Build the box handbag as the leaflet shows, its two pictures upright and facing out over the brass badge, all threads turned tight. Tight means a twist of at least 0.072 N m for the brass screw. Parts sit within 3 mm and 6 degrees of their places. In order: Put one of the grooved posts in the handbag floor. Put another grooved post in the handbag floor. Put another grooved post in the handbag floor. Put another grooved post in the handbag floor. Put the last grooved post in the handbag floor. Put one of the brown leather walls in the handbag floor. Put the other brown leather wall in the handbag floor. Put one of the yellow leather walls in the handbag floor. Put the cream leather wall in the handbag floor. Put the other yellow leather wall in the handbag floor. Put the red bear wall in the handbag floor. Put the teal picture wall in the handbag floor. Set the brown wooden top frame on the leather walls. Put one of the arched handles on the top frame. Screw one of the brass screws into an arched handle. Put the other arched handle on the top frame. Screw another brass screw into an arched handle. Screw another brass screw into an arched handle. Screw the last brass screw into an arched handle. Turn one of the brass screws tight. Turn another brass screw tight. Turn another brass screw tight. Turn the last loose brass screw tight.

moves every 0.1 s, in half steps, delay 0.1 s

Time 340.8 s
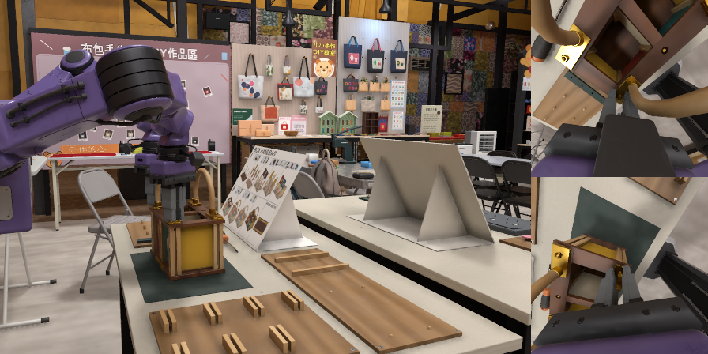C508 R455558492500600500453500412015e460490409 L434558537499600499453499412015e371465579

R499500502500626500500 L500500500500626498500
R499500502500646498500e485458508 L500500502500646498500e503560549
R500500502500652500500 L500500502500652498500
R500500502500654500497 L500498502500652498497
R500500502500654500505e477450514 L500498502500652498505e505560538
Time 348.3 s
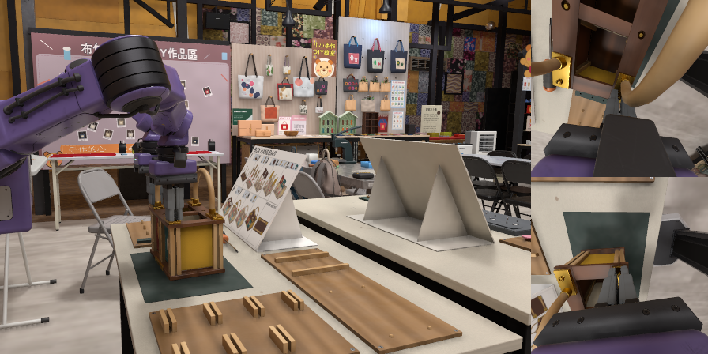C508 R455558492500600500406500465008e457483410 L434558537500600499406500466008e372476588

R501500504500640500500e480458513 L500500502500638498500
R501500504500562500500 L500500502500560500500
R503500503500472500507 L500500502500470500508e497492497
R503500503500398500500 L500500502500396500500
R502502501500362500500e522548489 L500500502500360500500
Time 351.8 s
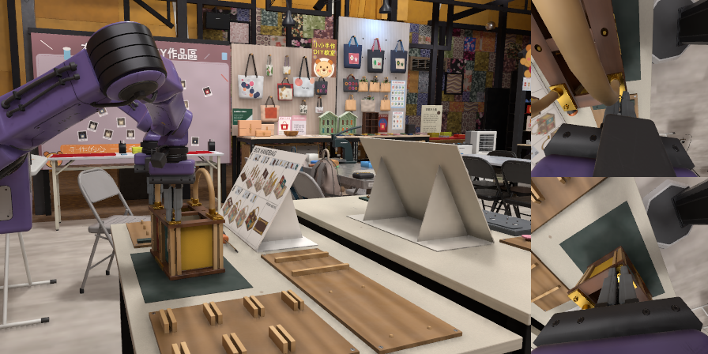C508 R455558492500600500401500511008e456479411 L434558537500600499401500512007e373481591

hold
L500500502500506500500
hold
hold
R503498503500502500510 L500498502500500500510
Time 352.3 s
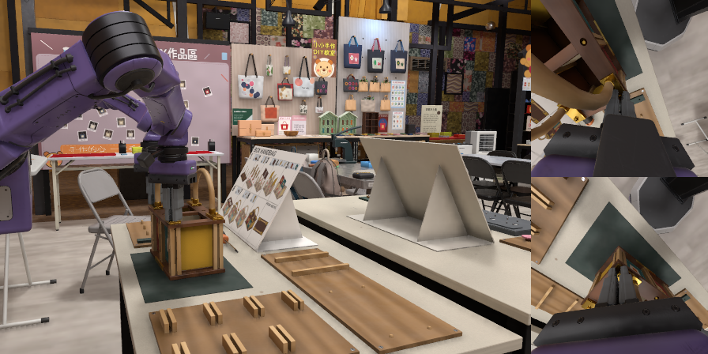C508 R455558492500600500404500527008e455478412 L434558537500600499404500527007e373482592

R503496503500502500507 L500496502500500500508
R500490502 L499492502
R500486500500494500500 L498486500500494500500
R500486500502460500500e504512493 L498486500500460500500
R500490500500420500485e514528488 L498492500500420500485
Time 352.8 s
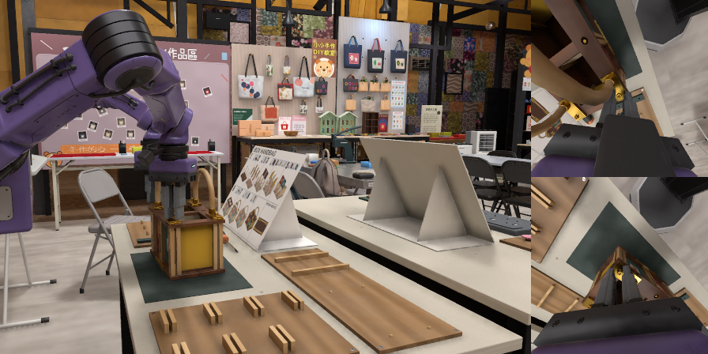C508 R455556492500600500403500523015e455478412 L434556538500600499403500523015e372481591

R500496500500388500500e520544489 L500496500500388502500
R500500500500374500500 L501500498500374502500
R500502500500370500500 L501500498500368502500e496452466
R500500500500368500500 L500500500500368502500
R500500500500368500500 L498498500500368500500
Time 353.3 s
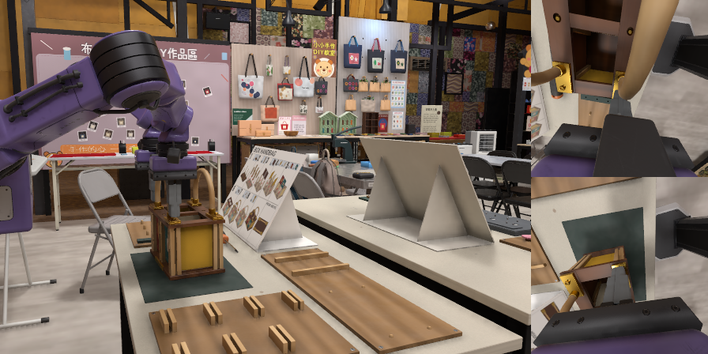C508 R455556492500600500417500445000e459486410 L434556537499600499417499444000e371472585

R500500500500374500500e513540493 L500500502500374500500e494452458
R500508500500408500500 L500506500500408500500
R500516500 L500516500500446502500
R500524500500480500500 L500524500
R500526500500502500500 L500526500500502500500
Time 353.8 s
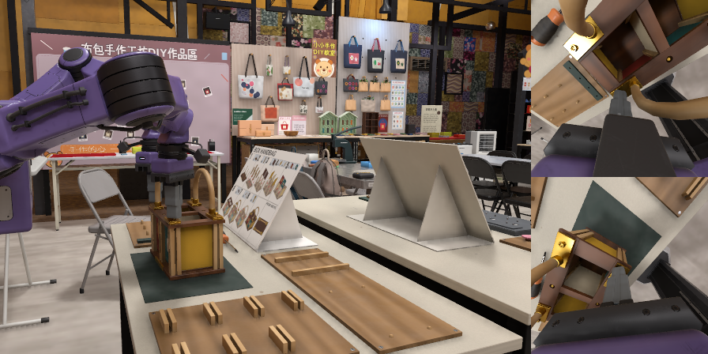C508 R455557492500600500461500408000e461491409 L434557537500600499462499407000e371465579

R500526500500544500500 L500524500500546500500
R500526500500590502500e497486505 L500526500500592500500e511546536
R500526500500628502500e494476508 L500526502499630502500e510562549
R500526502499646504500e490470509 L500526502499646502500e510570551
R500526502499652504500e489466513 L500526502499652502500e509570547
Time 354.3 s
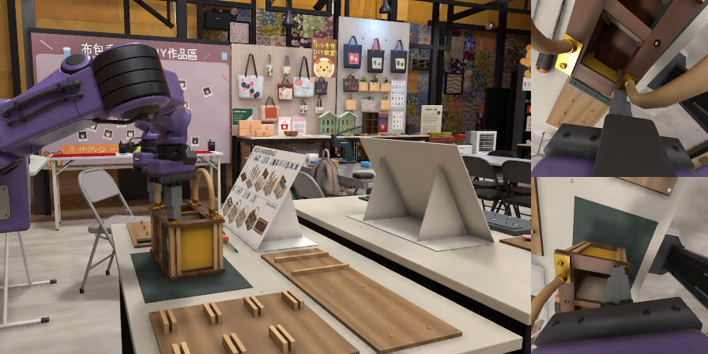C508 R455557492502600501419502441000e459487410 L434557537501600500419501442000e372471585

R500526502499646504500e487464513 L500524500499646502500e510568541
R500526502499608502500e493476512 L500524500499608502500
R500526502499564502500e496488509 L500524500499564502500
hold
hold
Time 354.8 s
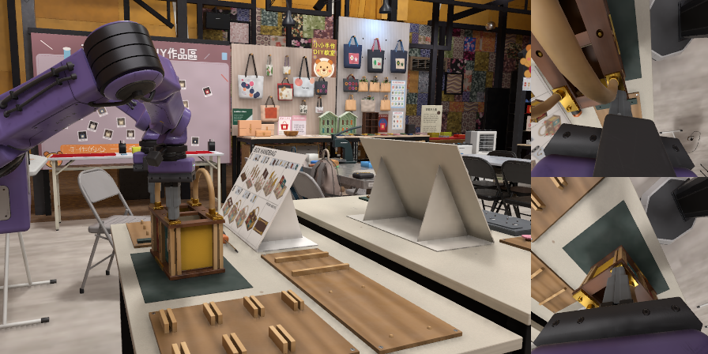C508 R455557492502600500400502504000e457481411 L434557537501600500400501504000e373479590

hold
hold
R500508502 L500508502
R500494502499494504500 L500492502499494502500
R500490502499456502500 L500490502499456502500
R500490502500412502500e510526491 L500490502499410502500e493460479
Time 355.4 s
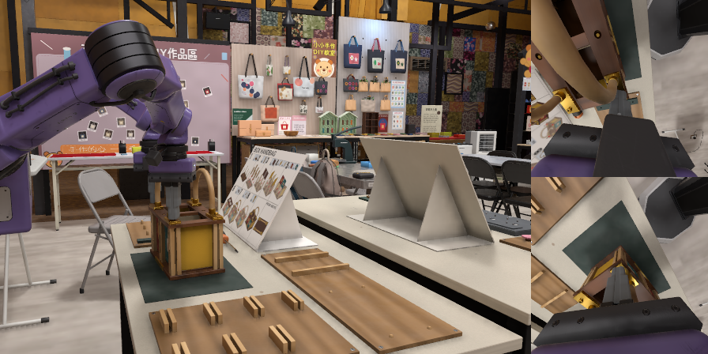C508 R456557492500600499400500500000e457481411 L434557537500600499400500500000e372478589

R498492500502374500500e516540490 L498492500500374502500e494448468
R498496499500358500500e520548489 L498494499500358502500e495444462
R500500500500352500500 L500498500500352502500
R502504500500358500500 L502502501500358502500
R500510502500394500500 L500510502500394500500
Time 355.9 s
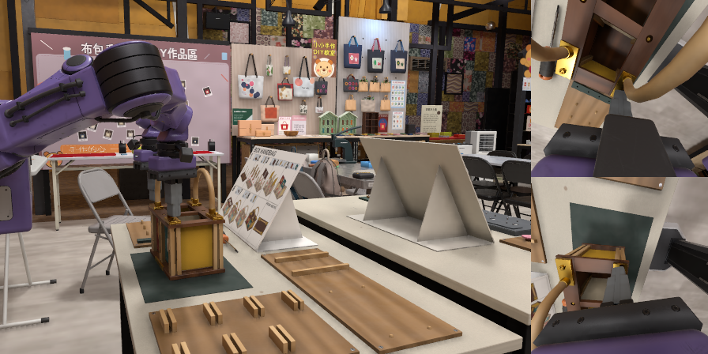C508 R455556492500600500439500421000e460489409 L434556537499600499439499421000e371467582

R500518500 L500518502500440500500e506486480
R498526500 L498528500
R500530502500502500500 L500534502500502500500
R500530502500544500500e503506503 L500532502500546500500
R500530502500590502500e498492509 L500532502500592502500
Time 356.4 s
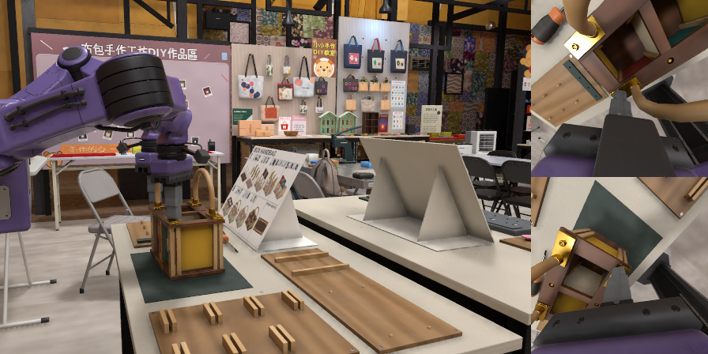C508 R455557492502600501458501409000e461491409 L434557537501600500458500409000e371465580

R500530502499628504500e494478508 L500532502499628502500
R500530502499646504500e492474510 L501532504499646502500
R500530502499652504500 L500532502499652502500
R501530504499646504500 L500532502499646502500e512570542
R501530504499610504500 L501532504499608502500
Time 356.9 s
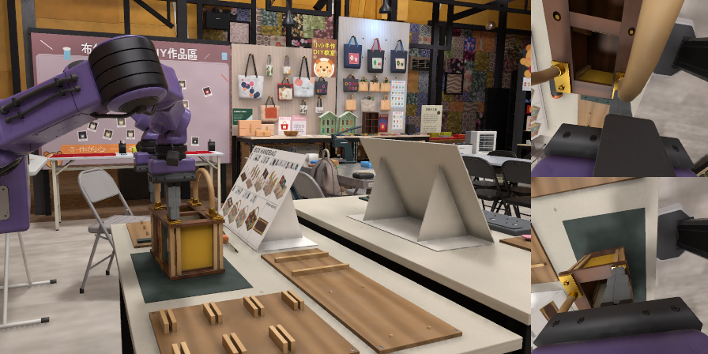C508 R455557492502600500403502478000e458484410 L434557537501600500402501478000e372475588

L501532504499564502500
hold
hold
hold
L501532506
